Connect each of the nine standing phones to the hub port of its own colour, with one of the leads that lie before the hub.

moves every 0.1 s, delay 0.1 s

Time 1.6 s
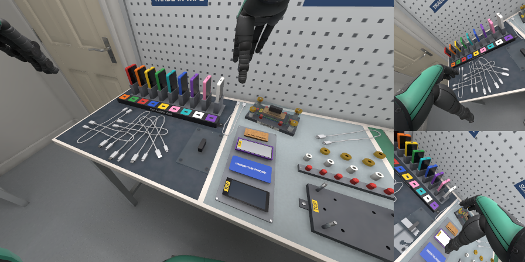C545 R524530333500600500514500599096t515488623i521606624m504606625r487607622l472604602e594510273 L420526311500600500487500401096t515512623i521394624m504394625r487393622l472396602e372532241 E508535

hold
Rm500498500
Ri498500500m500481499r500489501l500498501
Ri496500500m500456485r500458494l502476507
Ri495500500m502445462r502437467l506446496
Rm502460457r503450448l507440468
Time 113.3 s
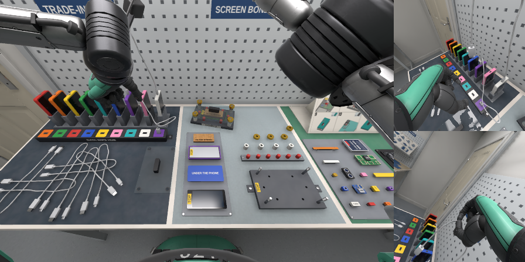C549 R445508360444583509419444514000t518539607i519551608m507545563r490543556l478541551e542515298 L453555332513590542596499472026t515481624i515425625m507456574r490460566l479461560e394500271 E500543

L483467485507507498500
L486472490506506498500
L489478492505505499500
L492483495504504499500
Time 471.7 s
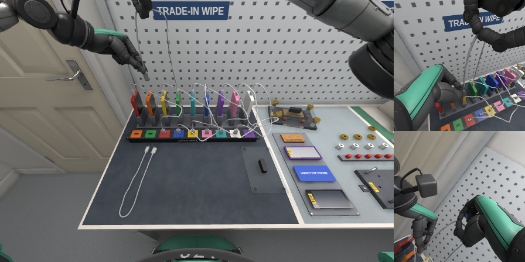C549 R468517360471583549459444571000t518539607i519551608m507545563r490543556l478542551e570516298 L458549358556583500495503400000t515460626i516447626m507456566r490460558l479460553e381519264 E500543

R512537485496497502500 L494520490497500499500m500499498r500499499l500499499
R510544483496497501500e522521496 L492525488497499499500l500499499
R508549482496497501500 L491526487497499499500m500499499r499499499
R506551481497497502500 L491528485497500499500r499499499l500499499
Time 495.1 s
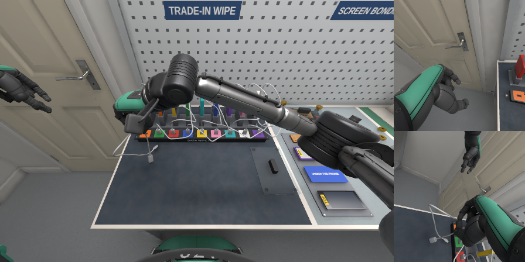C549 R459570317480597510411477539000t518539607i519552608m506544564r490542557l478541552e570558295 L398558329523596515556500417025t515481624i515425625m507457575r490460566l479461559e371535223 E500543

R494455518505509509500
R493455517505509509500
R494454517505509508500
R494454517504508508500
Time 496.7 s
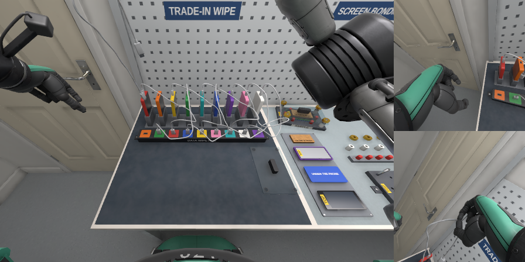C549 R454497348463585537439448560000t518539607i519552608m506544564r490542557l478541552e552522301 L421560331522596517560500420025t515481624i515425625m507457575r490460566l479461559e371531235 E500543

R501488527502507503500 L541503504500498500500
R501492523502506502500 L534502503500498500500e509489531
R501493517502504501500e497495498 L526501502e508490524
R500494511502503501500e501491498 L518500501500499500500
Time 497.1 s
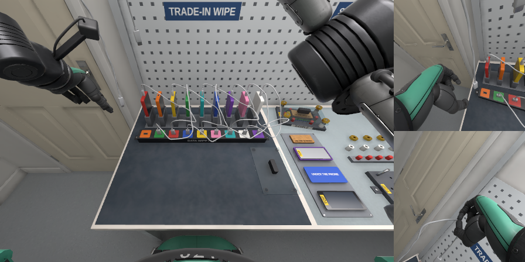C549 R454493359464583542446445563000t518539607i519552608m506544564r490542557l478541552e548519300 L437562332521596518563500422025t515481624i515425625m507457575r490460566l479461559e374528250 E500543

R500498506e501493499 L511502500
hold
R500500501
L500500500
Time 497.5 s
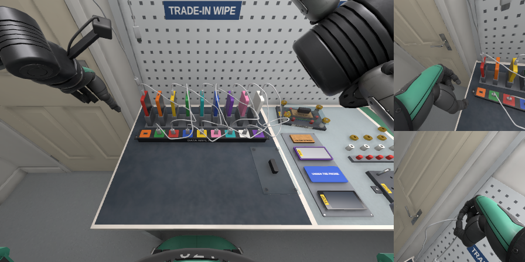C549 R455491361464583544447444564000t518539607i519552608m506544564r490542557l478541552e548515299 L441561333521596518563500423025t515481624i515425625m507457575r490460566l479461559e376525255 E500543

hold
hold
hold
hold
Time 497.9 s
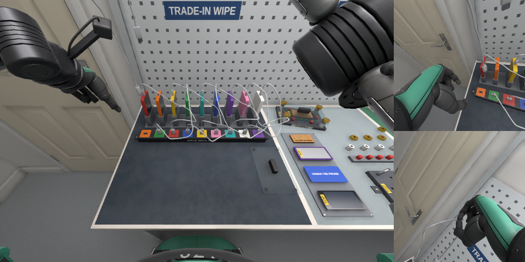C549 R454491362464583544447444564000t518539607i519552608m506544564r490542557l478541552e548515299 L441561333521596518563500423025t515481624i515425625m507457575r490460566l479461559e376525255 E500543

hold
hold
hold
hold
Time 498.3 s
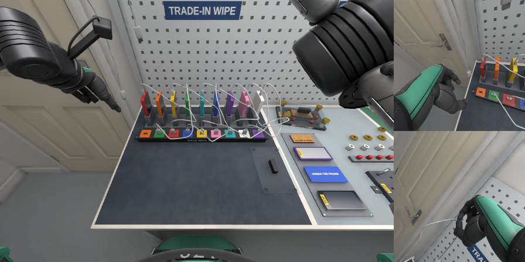C549 R454491362464583544447444564000t518539607i519552608m506544564r490542557l478541552e548515299 L441561333521596518563500423025t515481624i515425625m507457575r490460566l479461559e376525255 E500543

hold
hold
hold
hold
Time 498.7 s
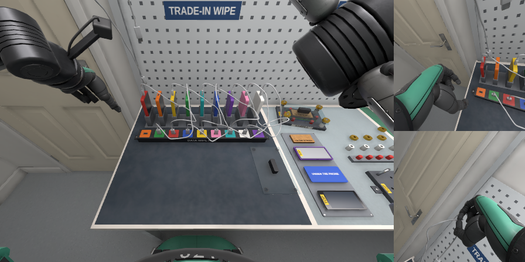C549 R454491362464583544447444564000t518539607i519552608m506544564r490542557l478541552e548515299 L441561333521596518563500423025t515481624i515425625m507457575r490460566l479461559e376525255 E500543

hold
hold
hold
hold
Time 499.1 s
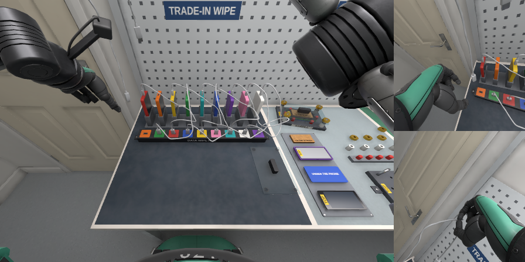C549 R454491362464583544447444564000t518539607i519552608m506544564r490542557l478541552e548515299 L441561333521596518563500423025t515481624i515425625m507457575r490460566l479461559e376525255 E500543

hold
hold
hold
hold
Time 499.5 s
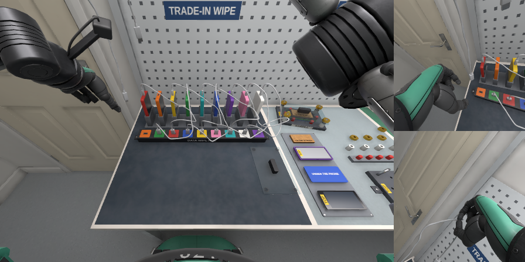C549 R454491362464583544447444564000t518539607i519552608m506544564r490542557l478541552e548515299 L441561333521596518563500423025t515481624i515425625m507457575r490460566l479461559e376525255 E500543

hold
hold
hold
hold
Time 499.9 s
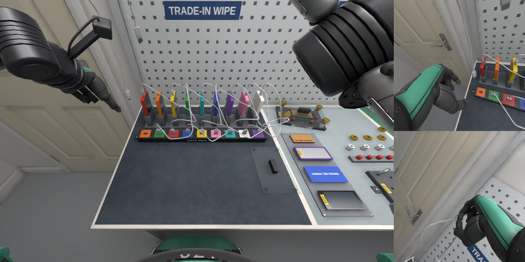C549 R454491362464583544447444564000t518539607i519552608m506544564r490542557l478541552e548515299 L441561333521596518563500423025t515481624i515425625m507457575r490460566l479461559e376525255 E500543

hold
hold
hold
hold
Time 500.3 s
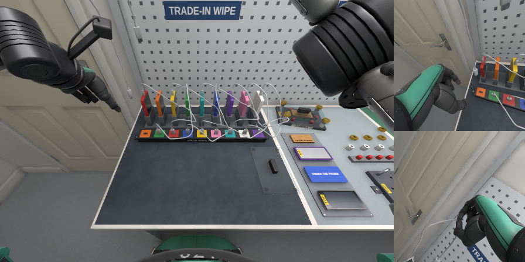C549 R454491362464583544447444564000t518539607i519552608m506544564r490542557l478541552e548515299 L441561333521596518563500423025t515481624i515425625m507457575r490460566l479461559e376525255 E500543

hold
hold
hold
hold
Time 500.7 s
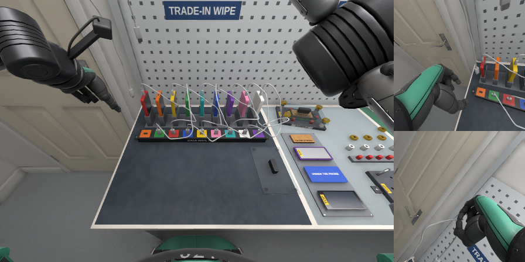C549 R454491362464583544447444564000t518539607i519552608m506544564r490542557l478541552e548515299 L441561333521596518563500423025t515481624i515425625m507457575r490460566l479461559e376525255 E500543

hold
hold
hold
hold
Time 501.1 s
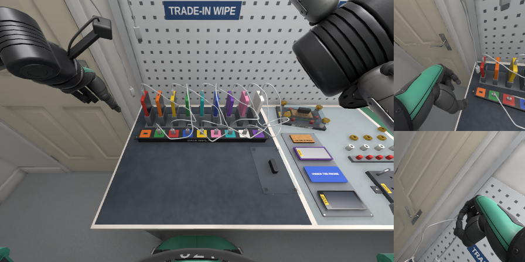C549 R454491362464583544447444564000t518539607i519552608m506544564r490542557l478541552e548515299 L441561333521596518563500423025t515481624i515425625m507457575r490460566l479461559e376525255 E500543

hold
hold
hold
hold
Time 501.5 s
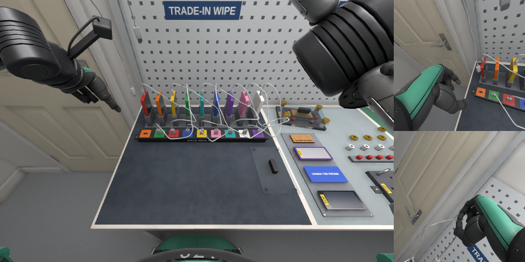C549 R454491362464583544447444564000t518539607i519552608m506544564r490542557l478541552e548515299 L441561333521596518563500423025t515481624i515425625m507457575r490460566l479461559e376525255 E500543

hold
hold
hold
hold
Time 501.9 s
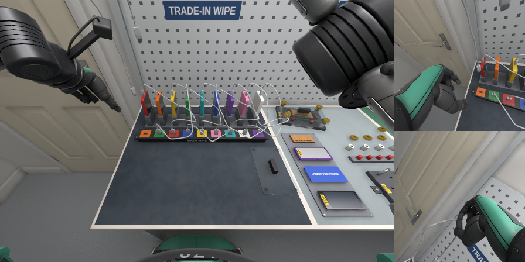C549 R454491362464583544447444564000t518539607i519552608m506544564r490542557l478541552e548515299 L441561333521596518563500423025t515481624i515425625m507457575r490460566l479461559e376525255 E500543

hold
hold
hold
L503499507500497500500
L505498516499493500500
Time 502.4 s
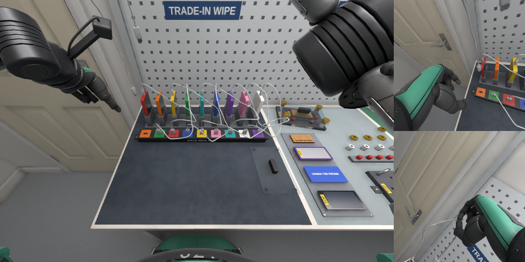C549 R454491362464583544447444564000t518539607i519552608m506544564r490542557l478541552e548515299 L441561333521596518563500423025t515481624i515425625m507457575r490460566l479461559e376525255 E500543

L508497526499490500500
L509497531499488500500e522488535
L510497531499489500500
L509497527499491500500t500496500i500503500
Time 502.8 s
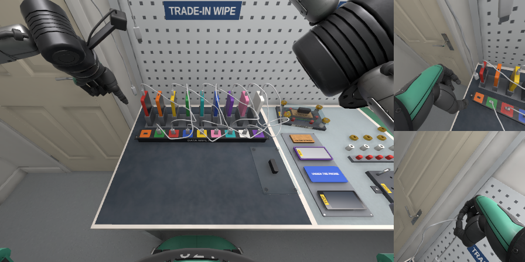C549 R454491362464583544447444564000t518539607i519552608m506544564r490542557l478541552e548515299 L443561342519596518572499431025t515481624i515425625m507457575r490460566l479461559e382522266 E500543

L507498521t500493500i500505500
R500499499 L506499517500498500500i500505500
L505499513t500498500i500502500
L504499509t501494499i501506499m500500498r500500499l500500499
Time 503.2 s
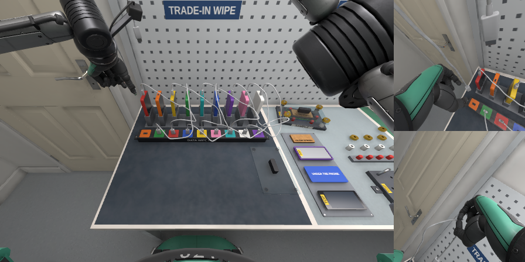C549 R454491361464583544447444564000t518539607i519552608m506544564r490542557l478541552e548515299 L447560351517597519578498437018t515476624i515429625m507457575r490460566l479461559e389520275 E500543

Lt500499500i500502500m499500500r500500501l500500501
L500500501t500495499i500505499m500500499r500500499l500500499
Lt500502500i500499500m500500501r500500501l500500501
Lt500502500
hold
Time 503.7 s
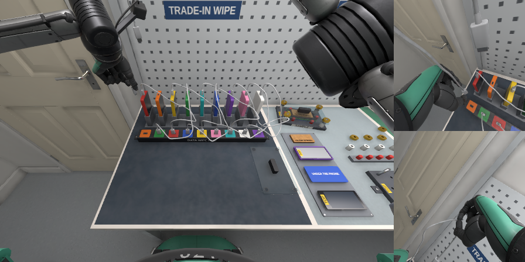C549 R455491362464583544447444564000t518539607i519552608m506544564r490542557l478541552e548515299 L448560354517597519578498437013t515473624i515433625m506457574r490460566l478461559e390520277 E500543

hold
L502500501i499500500
L503500503t500496500i500503500m500500499r500500499l501500499
Lt500499500i500500501m500499500
Lt500496500i500503500
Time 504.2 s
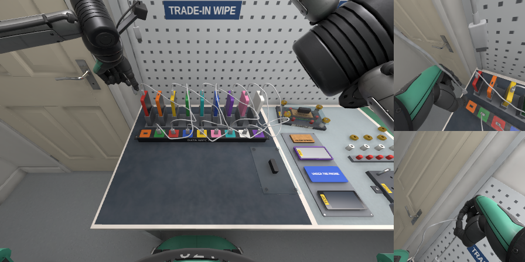C549 R455491362464583544447444564000t518539607i519552608m506544564r490542557l478541552e548515299 L448560354517597519578498437014t515474624i515432625m506457574r490460566l479461560e391520277 E500543

Lt500497500i500504500m500500501
Lt500497500i500505500
Lt500497500i500505500
Lt499497500i500505500
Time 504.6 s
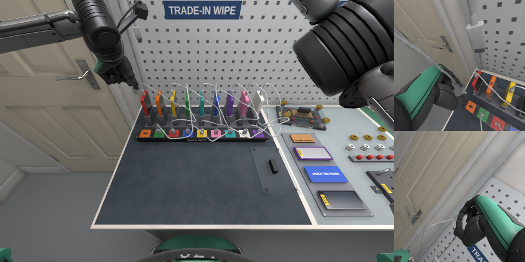C549 R455491362464583544447444564000t518539607i519552608m506544564r490542557l478541552e548515299 L448560354517597519578498437008t515470624i515436625m506457575r490460566l479461559e391520277 E500543

Lt499497500i500505500
Lt500497500i501505500
Lt500497500i501505500
Lt500496500i501506500
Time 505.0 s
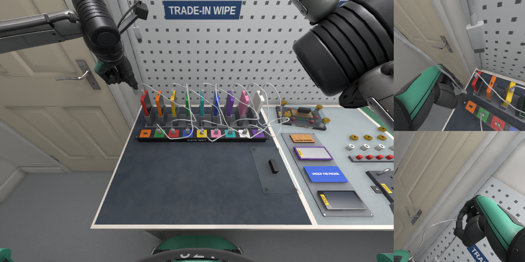C549 R455491362464583544447444564000t518539607i519552608m506544564r490542557l478541552e548515299 L448560354517597519578498437002t515466624i516442626m506457575r490460566l479461559e391520277 E500543

Li500505500
Lt500496500i500504499
Lt500496500i501506498
Lt500495500
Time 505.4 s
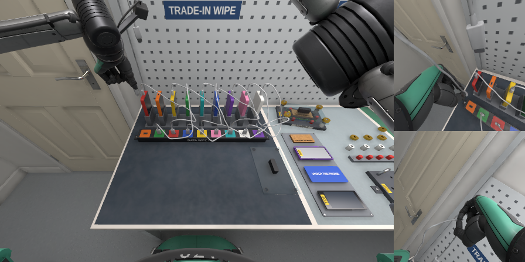C549 R455491362464583544447444564000t518539607i519552608m506544564r490542557l478541552e548515299 L448560354517597519578498437000t515463624i516447626m506457575r490460566l479461559e391520277 E500543

Lt500495500
Lt500494500
Lt500493500
Lt500496498i500503499
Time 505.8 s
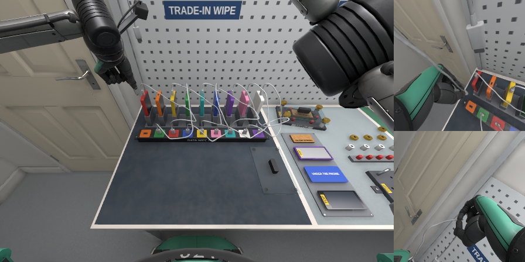C549 R455491362464583544447444564000t518539607i519552608m506544564r490542557l478541552e548515299 L448560354517597519578498437000t515460625i517447626m506457575r490460566l479461559e391520277 E500543

Lt501492496i501508497m500500498r500500499
Lt501490497i502511497m500500497r500500497l500500497
Lt501490498i502508498m500500497
Li501507498m500500497r500500497
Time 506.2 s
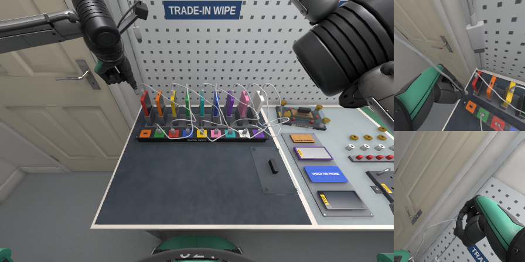C549 R455491362464583544447444564000t518539607i519552608m506544564r490542557l478541552e548515299 L448560354517597519578498437000t515460625i517449625m506457573r490460564l479461558e391520277 E500543

Lm500500497r500500497l500499498
Li501508497m500500497
Lt501490497m500500497r500499498l500499498
R499500500499500501500 Lt501489497i502510497
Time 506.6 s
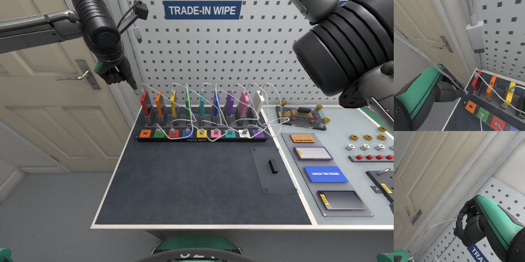C549 R455491362464583544447444564000t518539607i519552608m506544564r490542557l478541552e548515299 L448560354517597519578498437000t515459626i516447626m507457569r490460561l479460555e391520277 E500543

R492501504495499501500 Lm500499498r500499499l500499499
R484503509491498502500e486485493 Li501512496r500499499
R475505513486497503500e474476488 L501500502500498500500t501489496
R472508514483497504500e463475484 L502500503500495500500t501488496m500500499r500499499l500500499
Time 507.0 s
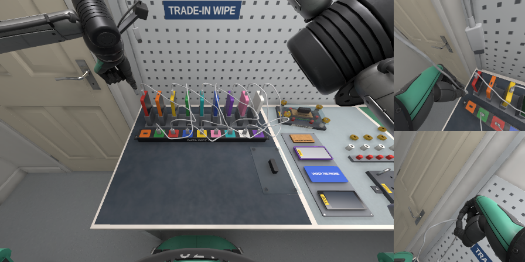C549 R451491363463585538447447567000t518539607i519552608m506544564r490542557l478541552e544513298 L448560354517597519578498437000t515459626i517447626m507456566r490459559l478459554e391519277 E500543

R471513508481497505500e462481481 L503499506500493500500
R476521500481497505500e469490485 L504500507499491500500i502511496m500500499r499499499
R482525491483497505500e487500496 L507499509499488500500t501487496m500500499
R487529484485497504500e505508505 L509500511499486500500r500500499
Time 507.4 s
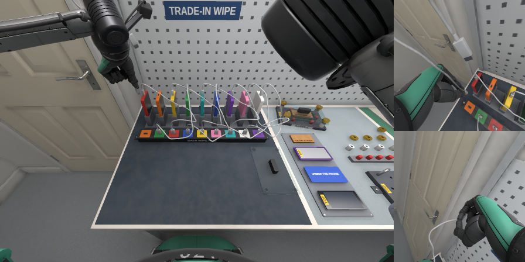C549 R441497366456589514447462576000t518539607i519552608m506544564r490542557l478541552e530505292 L450560357516597520583498445000t515460626i516448626m507456565r490458558l478459553e395519281 E500543

R491531481486497504500e515511511 L510502514499484500500t501487496i502512496m500500499r500500499l500499499
R491532479486497503500e515509509 L510504515499483500500
R491529480486497503500e513506506 L509505515499482500500r500499499
R491527482488497503500e510504505 L508507515499482500500t501486496i502513496m500499499
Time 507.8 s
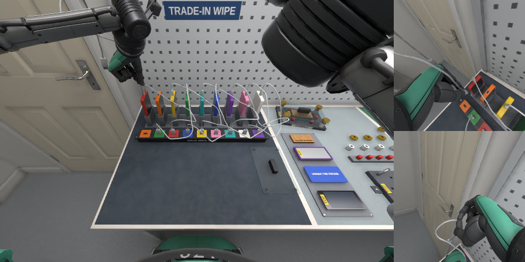C549 R435510358451587494446475580000t518539607i519552608m506544564r490542557l478541552e534509294 L453561362512597521593497464000t515460626i516448626m507456564r490458557l478458552e404518288 E500543

R492522485490498502500e508502502 L508509515500482500500r500500499l501500499
R494518488492499502500e505502503 L509510515500482500500t501485495i502514495r500500499
R496512491494499501500e503501501 L510509514499483500500t502485495m500500499
R498509494495499501500e501500501 L509509513499484500500t502484495i503516494
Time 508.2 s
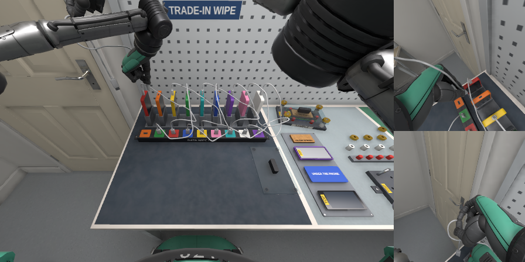C549 R432519351448583480445485582000t518539607i519552608m506544564r490542557l478541552e537510295 L456565368506597522599496489000t514459626i516447626m507455563r490457556l478458551e417519295 E500543

R499505497 L508509512499486500500t502483494
L507506511500487500500
R500500499 L506506509500490500500
L504504507500492500500
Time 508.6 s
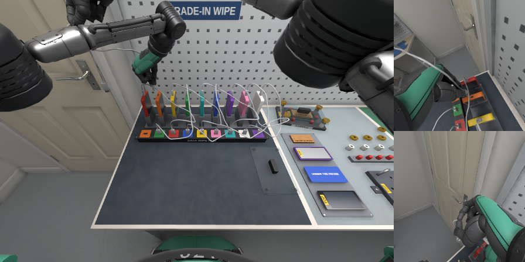C549 R431522349447582476444488582000t518539607i519552608m506544564r490542557l478541552e538510296 L459569373502598521599496510000t515459626i517447626m507455563r490457556l478458551e430522300 E500543

L503503505500494500500
L503502503500496500500
hold
hold
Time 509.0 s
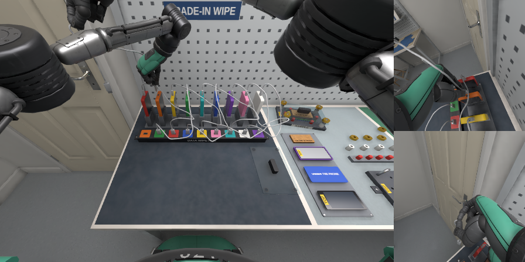C549 R431522349447582476444488582000t518539607i519552608m506544564r490542557l478541552e538510296 L461570375500598521598496519000t515459626i518448626m507455563r490457556l478458551e437524301 E500543

hold
hold
hold
L500499501
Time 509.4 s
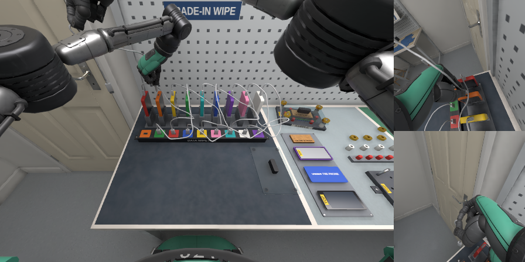C549 R431522349447582476444488582000t518539607i519552608m506544564r490542557l478541552e538510296 L461570375500598521598496519000t515459626i518448626m507455563r490457556l478458551e437524301 E500543

hold
hold
hold
hold
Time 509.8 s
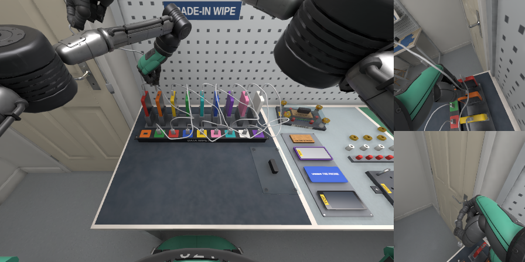C549 R431522349447582476444488582000t518539607i519552608m506544564r490542557l478541552e538510296 L461570375500598521598496519000t515459626i518448626m507455563r490457556l478458551e437524301 E500543

L501503497500501500500
L502507496500502500500
L502508496
L501506499500501500500
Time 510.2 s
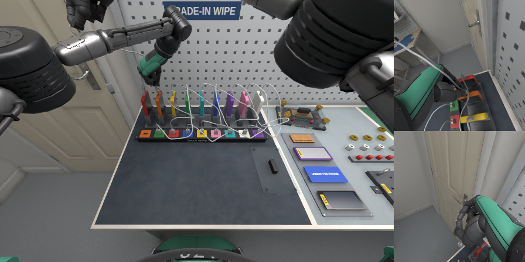C549 R431522349447582476444488582000t518539607i519552608m506544564r490542557l478541552e538510296 L461572375500598521598496518000t515459626i518448626m507455563r490457556l478458551e436524301 E500543

L500504500
L500502500
L500502499
hold
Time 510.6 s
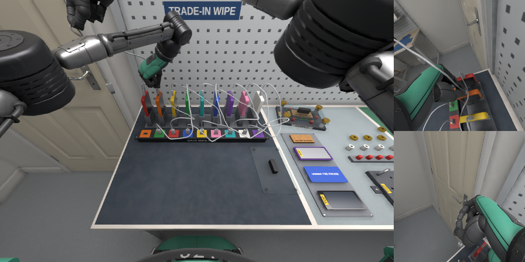C549 R431522349447582476444488582000t518539607i519552608m506544564r490542557l478541552e538510296 L462574374500598521598496517000t515459626i518448626m507455563r490457556l478458551e435525301 E500543

L500502500
L500502500
L501503500
hold
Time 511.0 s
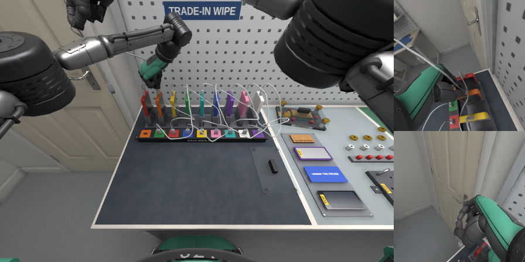C549 R431522349447582476444488582000t518539607i519552608m506544564r490542557l478541552e538510296 L462574374500598521598496517000t515459626i518448626m507455563r490457556l478458551e435526301 E500543

L500502500
hold
hold
hold
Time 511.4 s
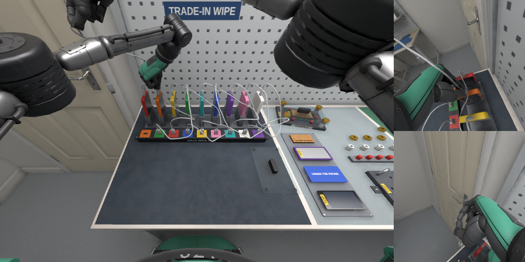C549 R431522349447582476444488582000t518539607i519552608m506544564r490542557l478541552e538510296 L462575374500598521598496517000t515459626i518448626m507455563r490457556l478458551e435526301 E500543

L500504500t501480493i502519492
L500506501t501479493i502520492
L500508501t501480493i502519492
L500509501t500486495i500513495m500500501l500500501
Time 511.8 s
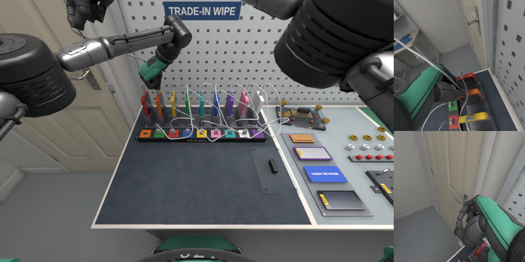C549 R431522349447582476444488582000t518539607i519552608m506544564r490542557l478541552e538510296 L461575375500598521598496517000t516459626i519448626m507455563r490457556l478458551e435526301 E500543

L499511501t500487496i500511496m500501503r500501502l500501502
L499512501m500501504r500501503l500501503
L499513501r500501503e500503500
L500513501m500500502e501502500
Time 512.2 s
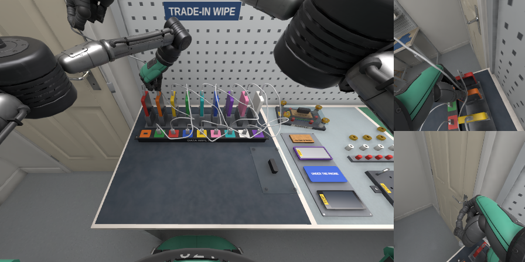C549 R431522349447582476444488582000t518539607i519552608m506544564r490542557l478541552e538510296 L461577375500598522598496517000t515461626i517450625m507456566r490458559l478459553e435527302 E500543

Lm500500502l501500501
hold
hold
L500506501
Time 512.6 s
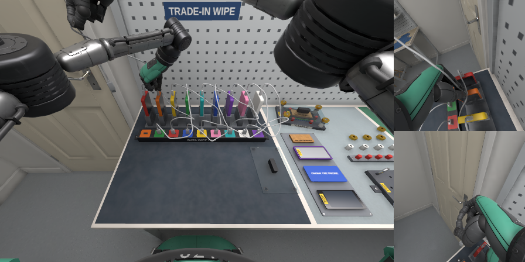C549 R431521349447582476444488582000t518539607i519552608m506544564r490542557l478541552e538510297 L461576375500597523598496517000t515462626i517451625m507456568r490458560l479459554e435526302 E500543

L500501500i501508497r500500501
L500500500t501491497i501503499m500500502r500500502l500500501
Lt500501498i499493500m500501504l501502503
L500501499t500508498i498485501m500500505r500500503l500502503
